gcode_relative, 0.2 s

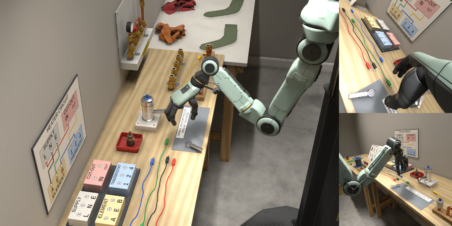R 523 -191 142, 0 0 -100, 99 14 0, 68, tips 19 12 149, 30 99 150, 8 99 149, -13 48 80. Base. Camera 866 1448 1471, -14 -78 -61, -98 18 -1

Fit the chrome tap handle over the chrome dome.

G91 G1 X-12.9 Y16.8 Z-33.9 A0.1 B-0.2 C4.6 S68.2
